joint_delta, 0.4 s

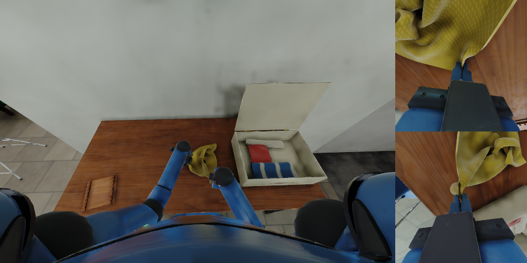R joints -29 -21 132 -7 -98 -49, 322 -112 129, 24 0 -97, 94 -25 23, 7. L joints -23 8 87 -1 -93 -106, 467 58 33, 4 -1 -100, -79 62 -3, 6. Torso joints 756. Base. Camera 105 -3 873, 60 -2 -80, -4 -100 0

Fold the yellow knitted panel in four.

R511540531476474456501 L505476618482446543494 B500500500
